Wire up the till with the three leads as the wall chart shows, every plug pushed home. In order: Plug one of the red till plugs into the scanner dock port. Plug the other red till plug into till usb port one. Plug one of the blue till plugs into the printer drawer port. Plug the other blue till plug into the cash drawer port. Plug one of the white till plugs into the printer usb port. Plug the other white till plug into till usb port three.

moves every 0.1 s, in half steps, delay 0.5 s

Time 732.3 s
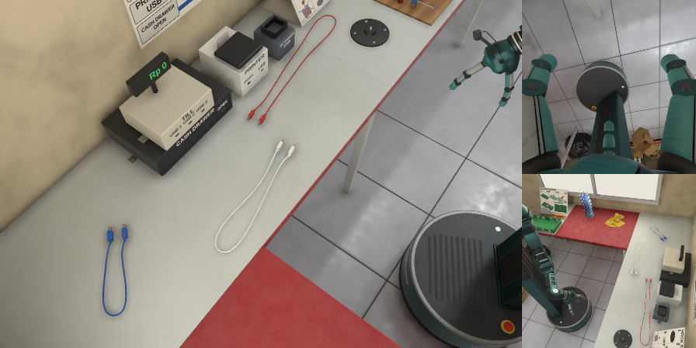C561 R656750467491599507598508516148t500416653i573542653m427542653e681694400

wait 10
R495498494506494501500t500506500i495497500m505497500
R489494489514486500500t500512500i490494500m510494500
R484492484522480500500i490494500m510494500
R480492482526476501500t500509500i491495500m509495500
R478492480528472501500t500506500i491495500m509495500
R478490480526472501500t500505500i491495500m509495500
R478490480526472501500t500505500i491495500m509495500
R478490480526470501500t500507500i491495500m509495500
R477490478526470501500t500508500i490495500m510495500
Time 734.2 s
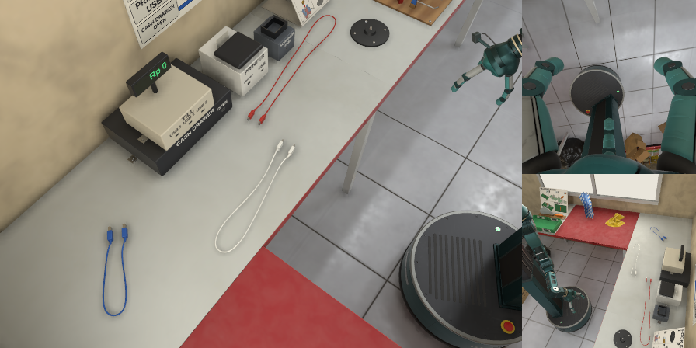C561 R654749466490598515597506525131t500426653i564537653m436537653e681695396

R477490478524470501500t500508500i490494500m510494500
R475490479525470503500t500508500i490494500m510494500
R475490479525470503500t500508500i490494500m510494500
R476490481524470501500t500508500i490494500m510494500
R476490481522470501500t500508500i489494500m511494500
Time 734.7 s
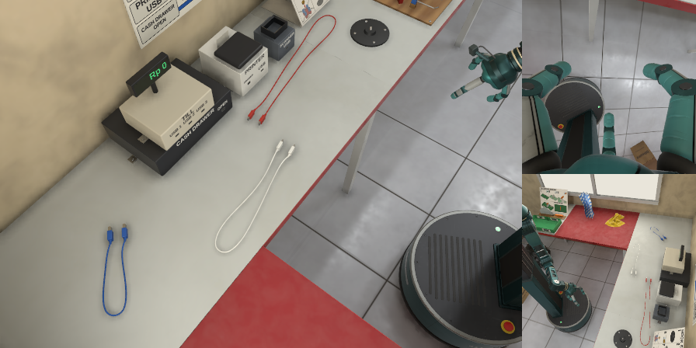C561 R648746461483592535587497549106t500435653i551530653m449530653e681696384

R475490479522470501500t500511500i489494500m511494500
R475488479525470503500t500512500i489493500m511493500
R475488479525470503500t500512500i489493500m511493500
R475490479523470503500t500513499i495497499m505497499
R475490479522468501500t500513499i495497499m505497499
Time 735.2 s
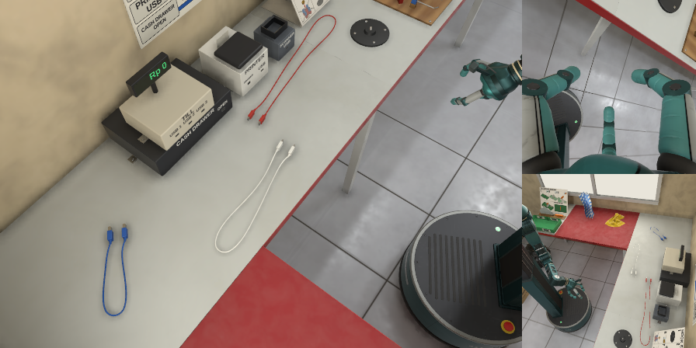C561 R641743456470582549571485569075t500448653i537521653m463521653e682696375

R476490481523468503500t500513500
R476490481525470503500t500502499i494496498m506496498
R475490479525470503500t500512495i480489491m520489491
R475488479523470503500t500503500i500500501m500500501
R476488481523470503500t500511497i492495496m508495496
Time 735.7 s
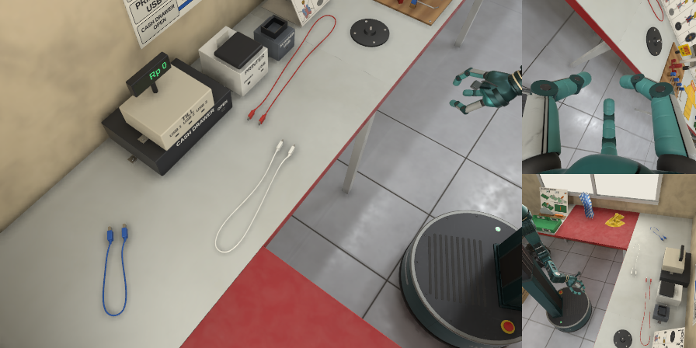C561 R634740451454570555550469581041t500465653i522513653m478513653e684695369

R474490481523468503500t500495503i510506505m490506505
R474490481523468503500t500498502
R476490481523470503500
R476490481525470505500
R476490481523470505500
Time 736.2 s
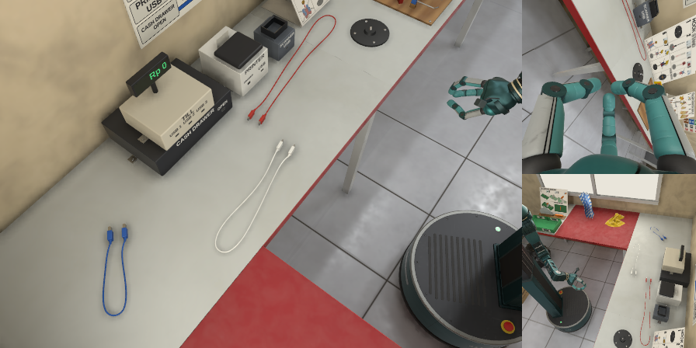C561 R627736445437556553528452583011t500480650i509505648m491505648e685695366

R476488483523470505500
R476488483523470505500
R476490483523470505500
R476490483523470505500
R476490485525470505500
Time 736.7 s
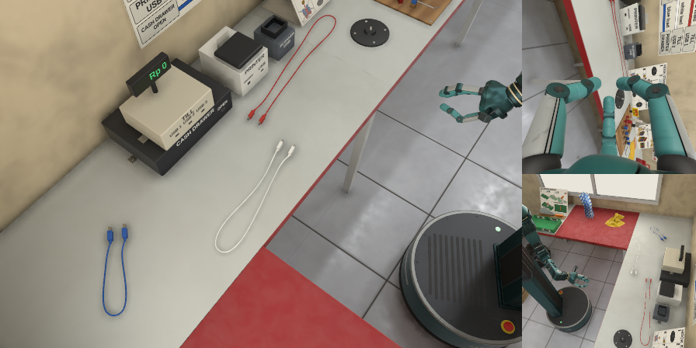C561 R619733440421543544507435576026t500478653i519511653m481511653e686695365

R476490485525468505500
R476490483523468505500
R478490484523470505500
R478490484523472505500
R476490485523470505500
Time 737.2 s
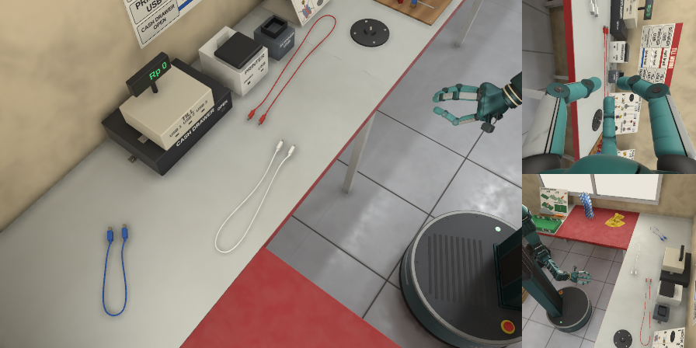C561 R613731435410533530492422562027t500478653i519511653m481511653e686695367

R476490485523470505500
R476490485523470507500
R478490484523470507500
R478488486525470507500
R478490486525470507500
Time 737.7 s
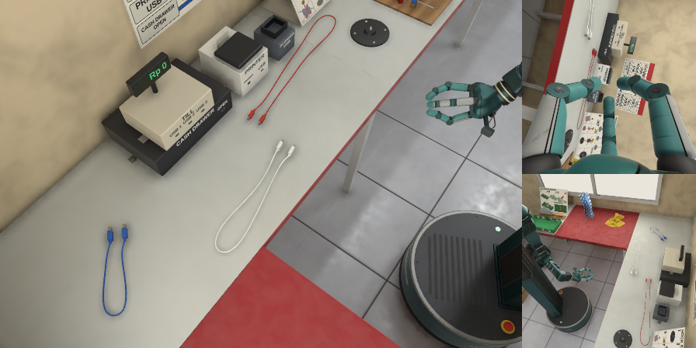C561 R606727430403523508482409537027t500478653i519511653m481511653e685695371

R476490487523470507500
R478490486523470507500
R478490486523470507500
R478490486523470507500
R478490486523470507500
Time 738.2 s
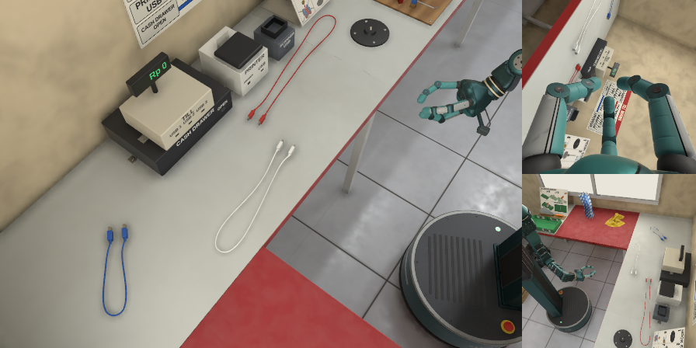C561 R600724425403518485480403511027t500478653i519511653m481511653e683696377

R478490486523470507500
R478490486523470507500
R478490486523470509500
R478490486523472509500
R476490487523470509500
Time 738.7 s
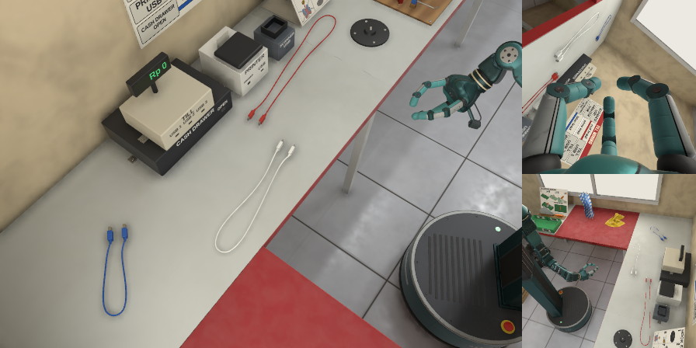C561 R594722421409517462488402485027t500478653i519511653m481511653e679696384

R478490486523470509500
R478490486523470509500
R478488486523472509500
R478490486521472510500
R478490486521470510500
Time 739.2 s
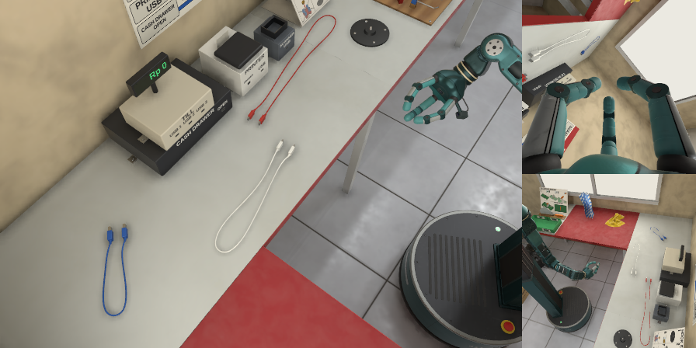C561 R589719417420520444501406465027t500478653i519511653m481511653e674695390

R478488486523470509500
R478490486523472509500
R478490484523472511500
R478490484521470512500
R480490484521470510500
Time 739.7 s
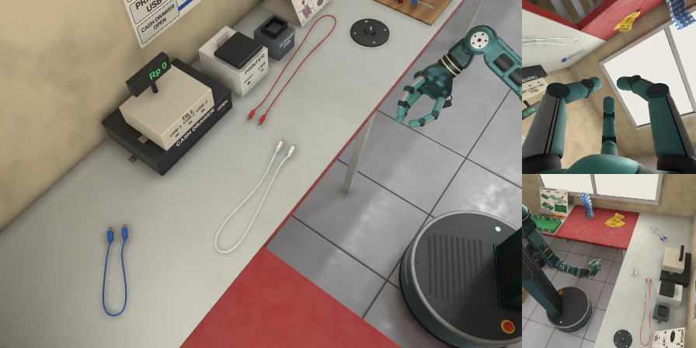C561 R583717413437528428522418448027t500478653i519511653m481511653e667693396

R483492490517478508500
R487494493513486507500
R496498496506492503500
hold
hold
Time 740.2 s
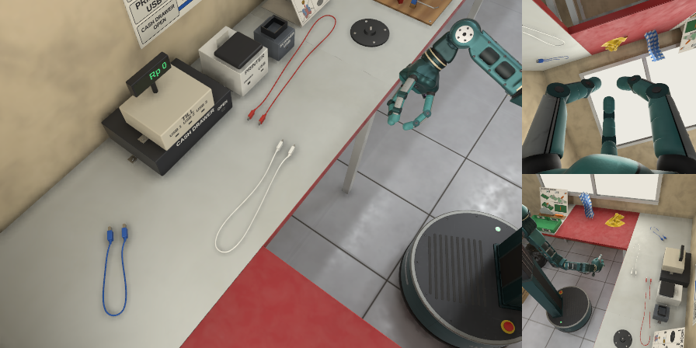C561 R579715409453538421543431441027t500478653i519511653m481511653e660691400

hold
hold
B505500498
B514500493
B526500488
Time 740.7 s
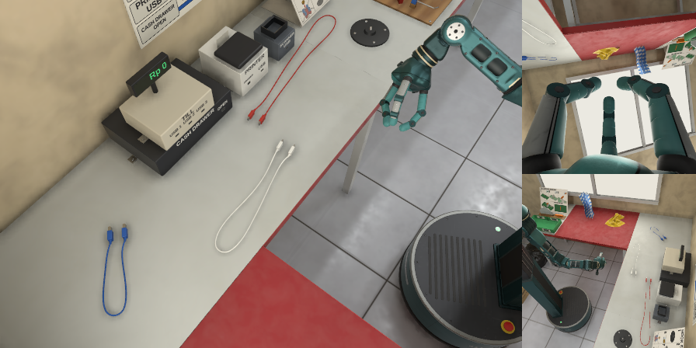C561 R576714407463545419555441442027t500478653i519511653m481511653e656689401

B536499483
B545499480
B552499477
R496502502 B559499474
B564498470
B568498469
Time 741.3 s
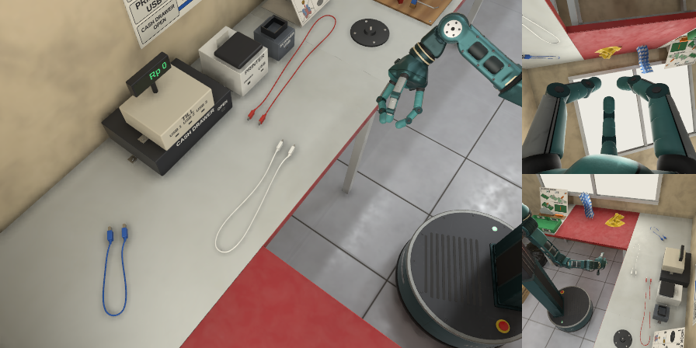C561 R572713410461545420555441440027t500478653i519511653m481511653e651689403

B570498469
B570498469
B568498469
B565498471
B561498473
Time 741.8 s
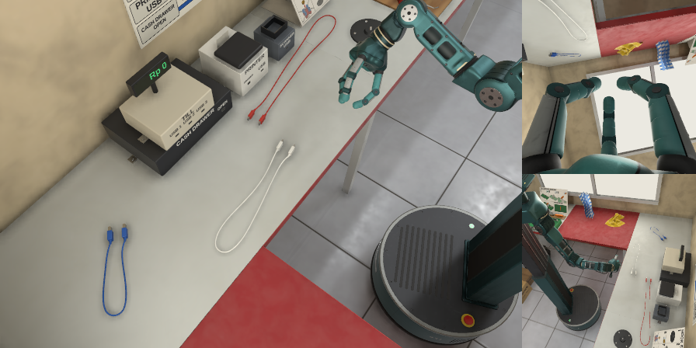C561 R547713427454545423549441436027t500478653i519511653m481511653e626689413

B554499476
B546499480
B538499483
B528499487
R504496498 B518500493
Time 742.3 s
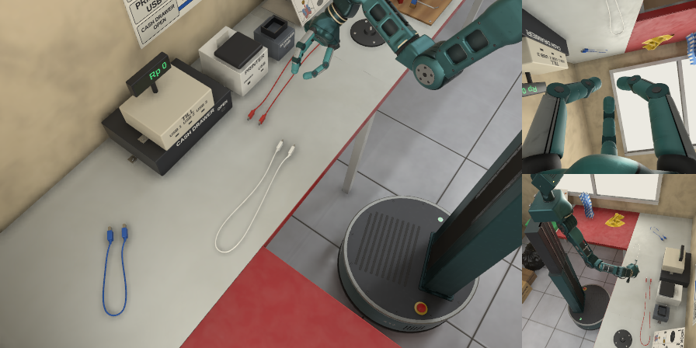C561 R520714451447545429542441431027t500478653i519511653m481511653e596689430

hold
hold
hold
hold
hold
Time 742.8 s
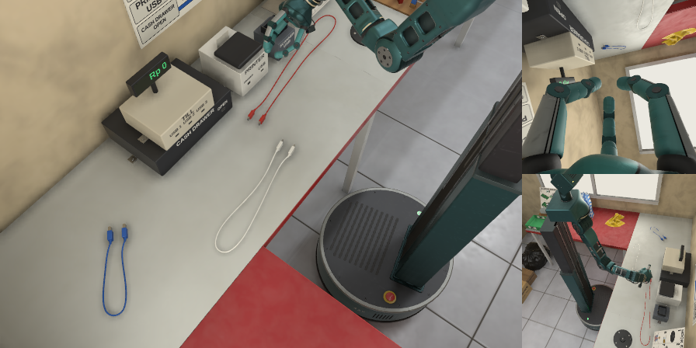C561 R501714471441545433536440428027t500478653i519511653m481511653e577689442

hold
R498502500
hold
hold
hold
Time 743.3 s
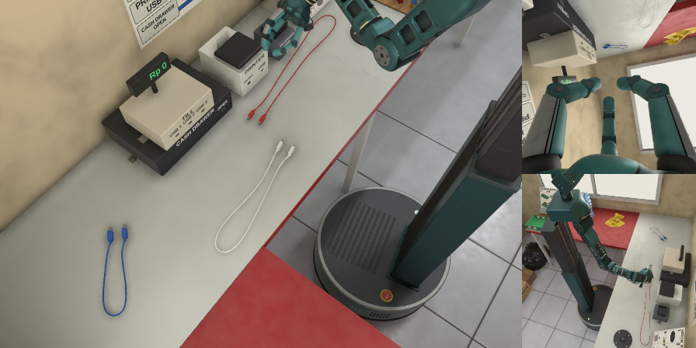C561 R501713472441545434536441428027t500478653i519511653m481511653e576689443

hold
R498504500
R498512500e500512500
R500526500e500526500
R502538500e500538500
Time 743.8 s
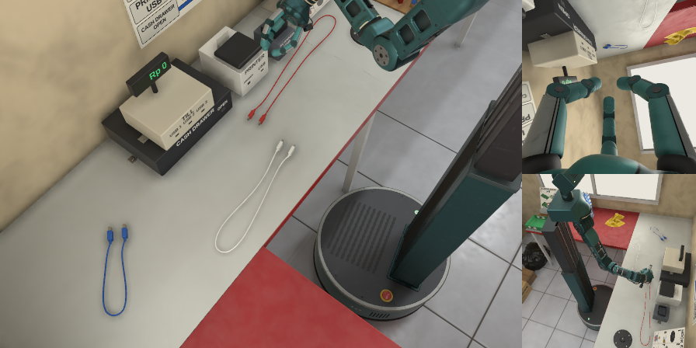C561 R500714472441545434535441428027t500478653i519511653m481511653e576689443

R500548500e500542500
R500550500e500544500
R500550500e500544500
R500544500e500542500
R500542500e500542500
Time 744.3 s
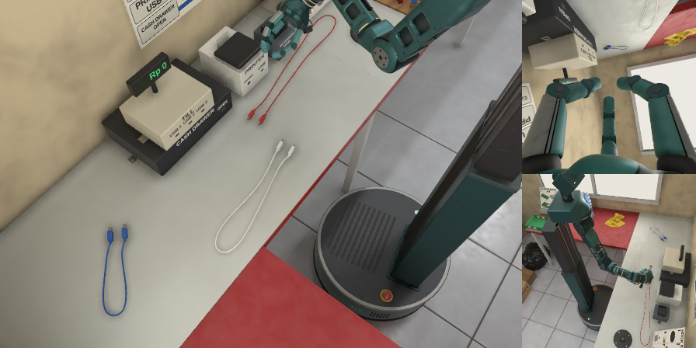C561 R500716472441545434535441428027t500478653i519511653m481511653e576692443

R500542500e500542500
R500542500e500542500
R500540500e500542500
R500540500e500542500
R500540500e500542500
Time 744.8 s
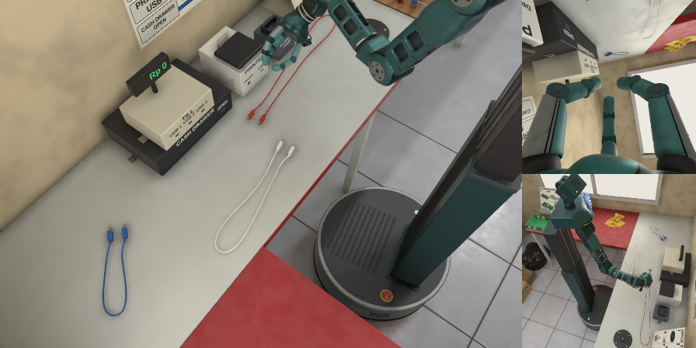C561 R500729472441545433536441428027t500478653i519511653m481511653e576703443

R500540500e500542500
R500540500e500542500
R500538500e500542500
R500530500e498542502
R500518500e498528502
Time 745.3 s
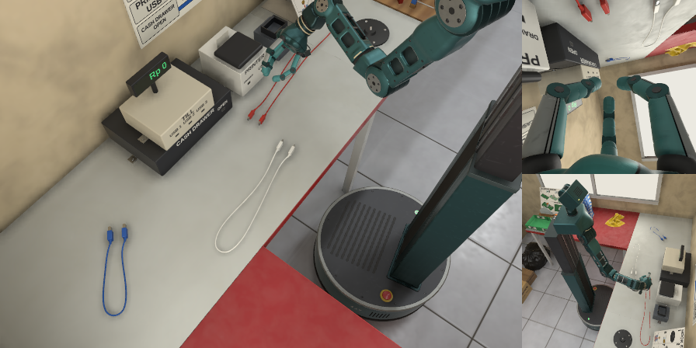C561 R500739472441545434536441428027t500478653i519511653m481511653e576714443

hold
hold
hold
hold
R494500499504494502500
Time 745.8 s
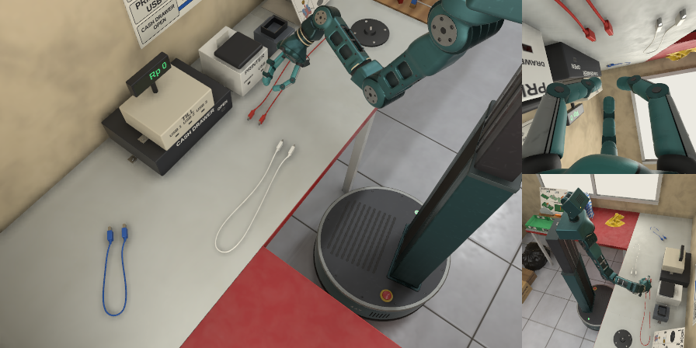C561 R500750472441545434535441428027t500478653i519511653m481511653e576726443

R488498497510488501500
R481494496514484502500
R479494496517480504500
R475494495519478504500
R475494497519478504500
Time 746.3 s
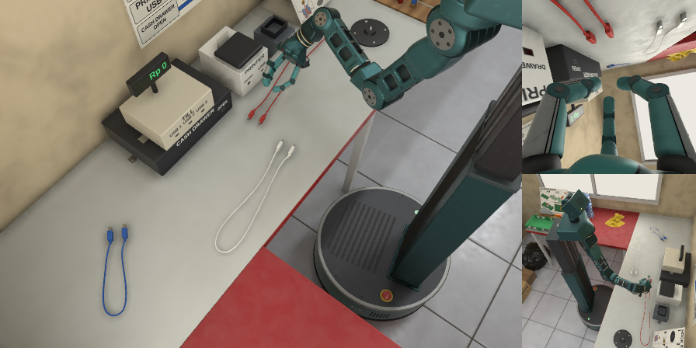C561 R500751472441545434536441428027t500478653i519511653m481511653e576727443

R475498495518476502500
R475502495516478502500
R479512496510484501500
R486518498504492500500
R492514499
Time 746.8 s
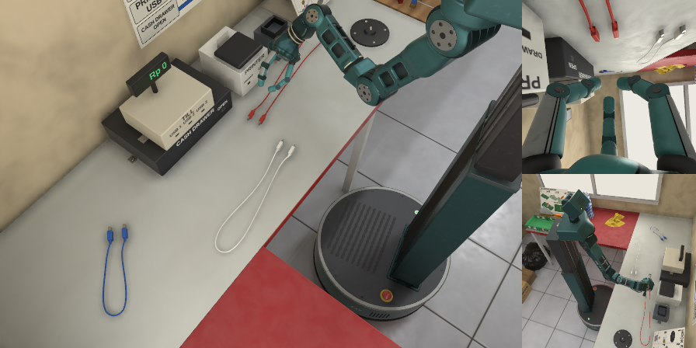C561 R496750471450553431548451427027t500478653i519511653m481511653e571725446

hold
hold
hold
R496516496
R491532491
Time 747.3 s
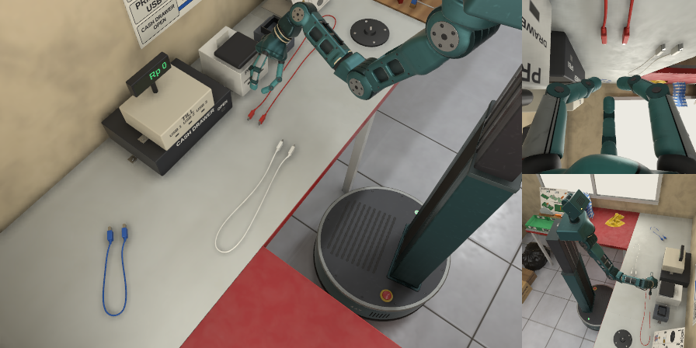C561 R491751470460560430560459431027t500478653i519511653m481511653e566722448

R488544485502498500500
R486550485
R486554485
R488554485500500502500
R491554489
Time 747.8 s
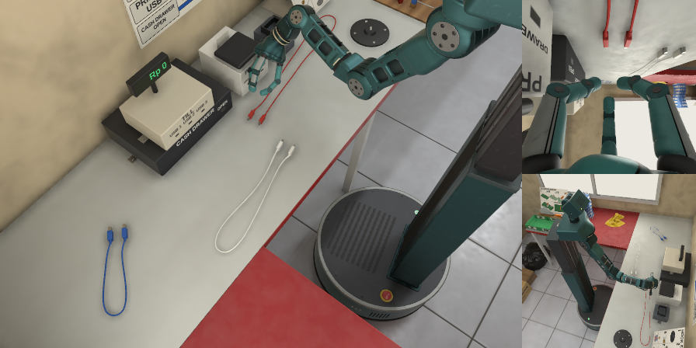C561 R490754470461560430560460431027t500478653i519511653m481511653e566722448

R493554493
R496540496
R500524498
R500510500
hold
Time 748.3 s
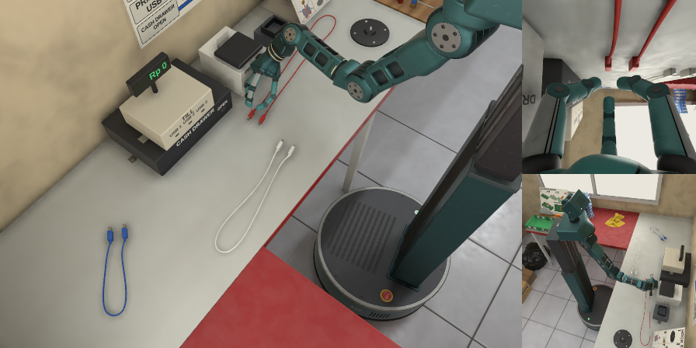C561 R487767466461560430561460432027t500478653i519511653m481511653e565722446

Rt500498500
Rt500502500i498499500m503498499
Rt500504500i496498500m505497499
Rm505497500
Rt500503501i497498501m504498500
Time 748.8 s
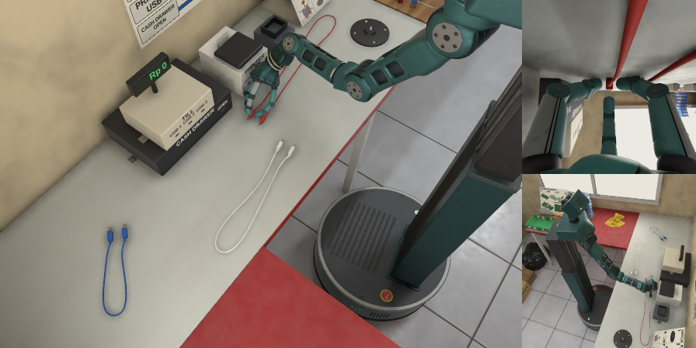C561 R486775465461560430562461432025t500480652i518510652m481511653e564722446

Rt500503501i497498501m504498501
Rt500503501i496498501m504497500
Ri498499500m505497500
Rt500499500i500500499m505497500
Rm505497500
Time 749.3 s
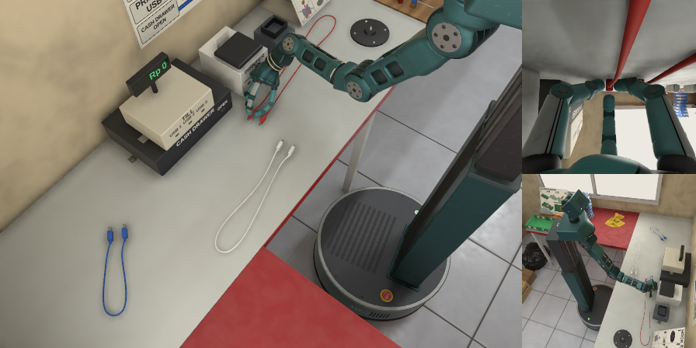C561 R486775465461560430561461431016t500484652i514508652m485509652e564722446

Rt500504498i494496497m505497497
Rt500510496i487492494m511494493
Rt500508497i491494496m507496495
Rm508495495
Rt500508496i491494495m509495494
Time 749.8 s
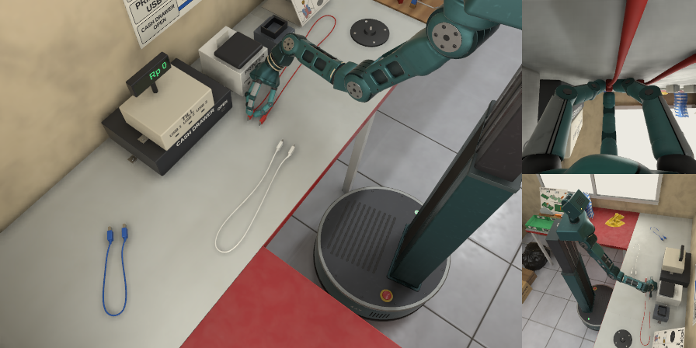C561 R486775465461560430561461431010t500486653i512507653m490506653e564722446

Ri489493494m510494494
Rt500509495m511494493
Rt500510495i487492493m512493493
Rt500511495i486492492m513493492
R500500500t500512494i485491491m513492491
R500494500i485490491m514491491
R500486500t500513493i483490489m515491490
R500478500t500514493i482489489
R499466492498504500500t500513493i484490490m506496497
R496456482494510503500i484489490m504497498
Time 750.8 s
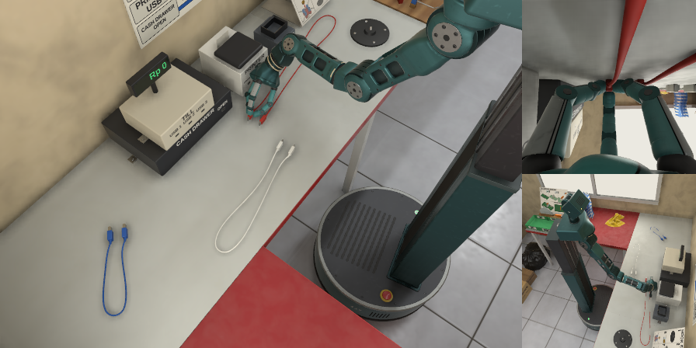C561 R486775465461560430561461432007t500488652i511506653m491505652e564722446

R489456475488520503500i485489490
R481464472485528506500i485488490
R479470472481532506500i485488489
R481474472476530505500i485488490
R483476472474530505500t501514493i485487490m504497498
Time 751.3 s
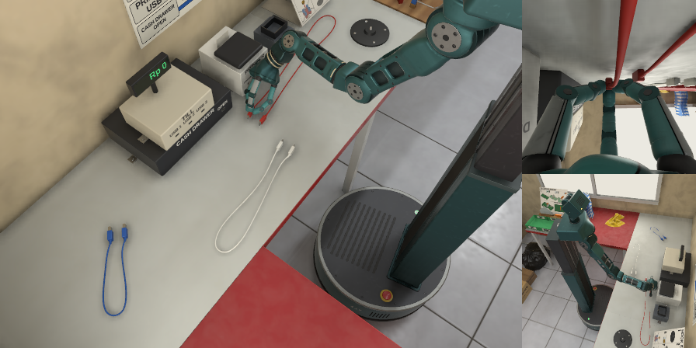C561 R485771465460560431561460431002t500488652i510506652m497502649e565723445

R483478472474530505500t501514493i485487490m504497498
R485476472474528505500t501514493i485487489m504497498
R485476472472526505500t501514493i485486489m503497498
R485478472470526505500t501514493i485486489
R485478472470526505500t501514492i485486488m503498498
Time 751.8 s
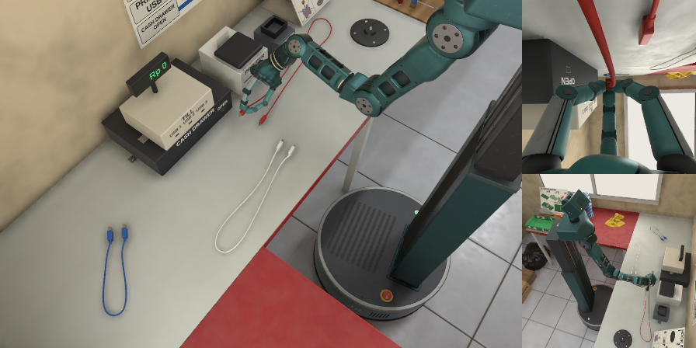C561 R481762459443550434547454425002t500488652i510506652m497502649e570727437

R484478470470526505500t501514492i485485488
R486478469470524505500t501515492i485485488m502498499
R486478469468522506500t501515492i485485488m502498499
R487480471468522504500t501515492i485485488m501498500
R486482469468522504500t501515492i485484488m501499500
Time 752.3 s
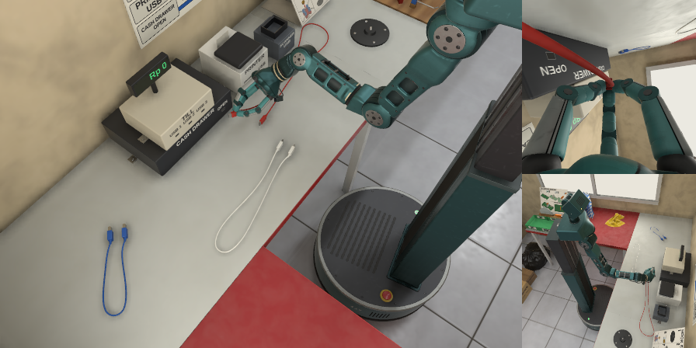C561 R476754451424530442528436429002t500488652i510506653m496502650e576730430

R484482470466520504500t501515492i485484488m501499500
R486484469466518504500t501515492i485484488m500499500
R486484469466518502500t501515491i485484487m500499500
R488486469466518502500t501516491i485484487m500499500
R488490467466518502500t501516491i485484487m500499500
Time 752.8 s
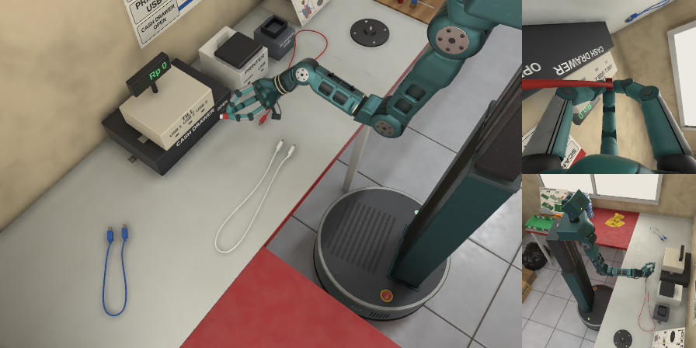C561 R472748444412513453519420442002t500488652i510506652m496502650e581732424

R486490467466516502500t501515492i485484488m500499500
R486492467464516500500t501515492i485484488m500499500
R486496469464516500500t501515492i485484488m501499500
R486498469464514498500t501515492i485484488m501499500
R484500470464514498500t500512494i484491491m510494493
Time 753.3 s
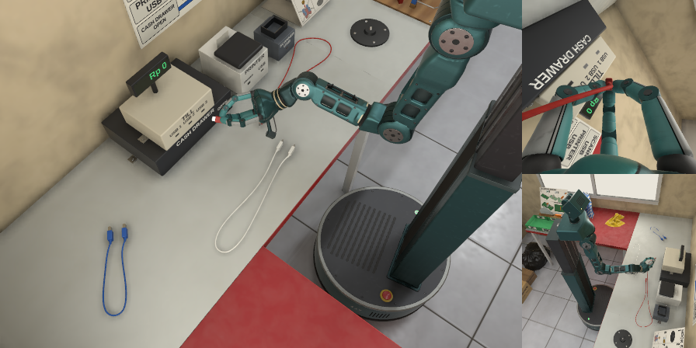C561 R468743435405498470512406469003t500488652i510506652m496502650e584733419

R482500470466514498500
R479504472465514496500
R475508477465514496500
R472512483465516496500
R471514489465516494500
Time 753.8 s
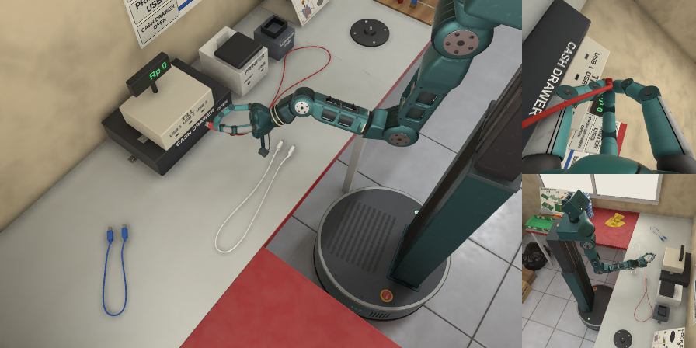C561 R464742428401490487510400499003t500488652i510506652m496502650e586733417

R468518500467518492500
R467524508471518491500
R469526514479514492500
R474522517487508495500
R483512512496504498500
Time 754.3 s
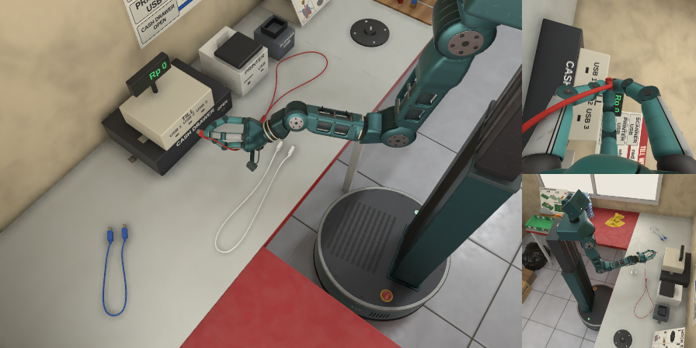C561 R458743421400491504509405529002t500488652i511506653m497502649e582733417

hold
hold
hold
R492504497500502498500
R479510494500504498500
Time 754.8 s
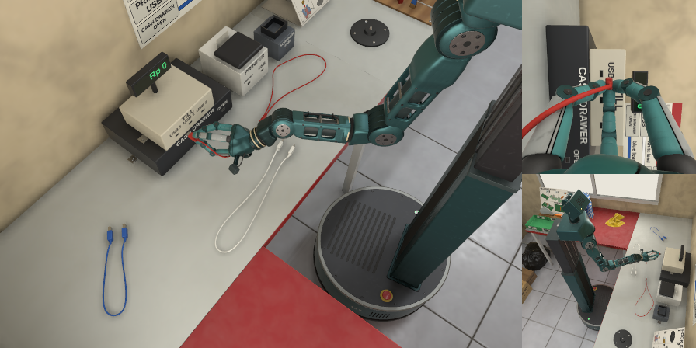C561 R450749424402500518509413549002t500488652i511506653m497502649e574731417

R473512493500506498500
R477512493500506498500
R482506498
R488502503
hold
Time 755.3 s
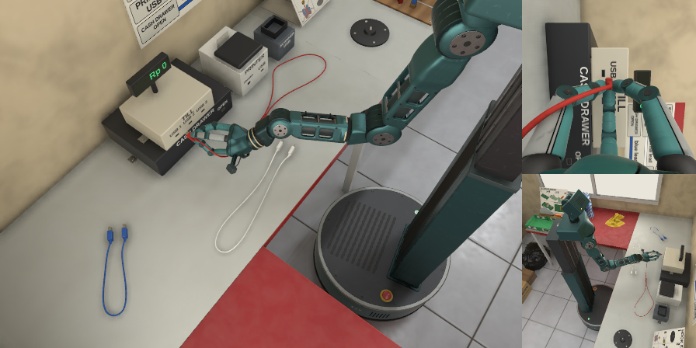C561 R448750424402500519509413549002t500488652i511506653m497502649e572731417

R500500502
hold
hold
R498500502
R494500505
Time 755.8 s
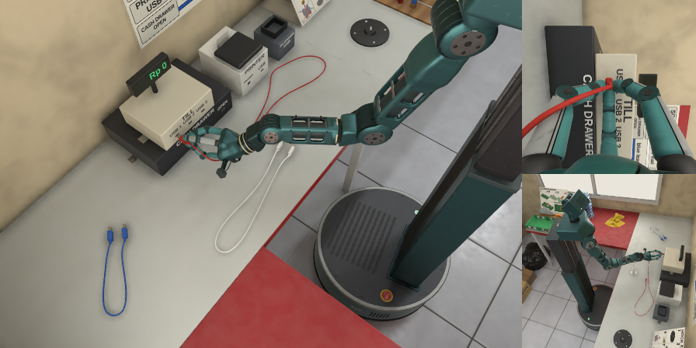C561 R443752424403501523510413549002t500488652i511506653m497502649e567729416

R493500505
R494500505
R494498505
R493500505t500514493i483490489m510494493
R493500505t500515492i481489488m512493492
Rt500517491i479488486m514492490
